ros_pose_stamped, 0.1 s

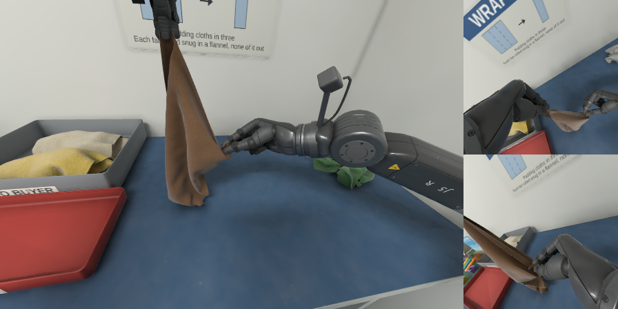R 581 -72 950, -1 90 -43, 100 1 0, 0, tips 14 39 125, 24 47 125, 7 51 126, -10 43 56, -22 41 51. L 580 28 1145, 1 -10 -99, -100 -1 -1, 0, tips 15 -47 124, 26 -50 126, 6 -51 126, -10 -43 56, -22 -42 51. Base. Head -10 12. Camera 285 -18 1130, 81 -17 -55, -16 -98 6
right_pose: {position: {x: 0.5810, y: -0.0716, z: 0.9499}, orientation: {x: -0.596, y: -0.602, z: -0.375, w: 0.377}}
right_gripper: {position: 0.0000}
right_thumb: {thumb_x: 0.0143, thumb_y: 0.0387, thumb_z: 0.1254}
right_index: {index_x: 0.0238, index_y: 0.0470, index_z: 0.1246}
right_middle: {middle_x: 0.0067, middle_y: 0.0508, middle_z: 0.1263}
right_ring: {ring_x: -0.0100, ring_y: 0.0432, ring_z: 0.0559}
right_little: {little_x: -0.0217, little_y: 0.0415, little_z: 0.0512}
left_pose: {position: {x: 0.5799, y: 0.0277, z: 1.1454}, orientation: {x: 0.711, y: -0.701, z: 0.039, w: 0.035}}
left_gripper: {position: 0.0000}
left_thumb: {thumb_x: 0.0152, thumb_y: -0.0471, thumb_z: 0.1245}
left_index: {index_x: 0.0259, index_y: -0.0497, index_z: 0.1256}
left_middle: {middle_x: 0.0062, middle_y: -0.0506, middle_z: 0.1265}
left_ring: {ring_x: -0.0097, ring_y: -0.0431, ring_z: 0.0557}
left_little: {little_x: -0.0219, little_y: -0.0415, little_z: 0.0509}
base: {forward: 0.0000, left: 0.0000, turn_left: 0.000}
head: {pan: -0.175, tilt: 0.208}

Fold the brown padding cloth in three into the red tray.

right_pose: {position: {x: 0.5812, y: -0.0715, z: 0.9498}, orientation: {x: -0.596, y: -0.602, z: -0.375, w: 0.378}}
right_thumb: {thumb_x: 0.0197, thumb_y: 0.0777, thumb_z: 0.1056}
right_index: {index_x: 0.0178, index_y: 0.0310, index_z: 0.1165}
right_middle: {middle_x: 0.0044, middle_y: 0.0324, middle_z: 0.1152}
right_ring: {ring_x: -0.0102, ring_y: 0.0435, ring_z: 0.0556}
right_little: {little_x: -0.0213, little_y: 0.0415, little_z: 0.0512}
left_pose: {position: {x: 0.5799, y: 0.0285, z: 1.1471}, orientation: {x: 0.711, y: -0.701, z: 0.040, w: 0.036}}
left_thumb: {thumb_x: 0.0200, thumb_y: -0.0830, thumb_z: 0.1052}
left_index: {index_x: 0.0174, index_y: -0.0302, index_z: 0.1161}
left_middle: {middle_x: 0.0041, middle_y: -0.0318, middle_z: 0.1148}
left_ring: {ring_x: -0.0098, ring_y: -0.0434, ring_z: 0.0555}
left_little: {little_x: -0.0215, little_y: -0.0415, little_z: 0.0509}
base: {forward: 0.0000, left: -0.0001, turn_left: -0.001}
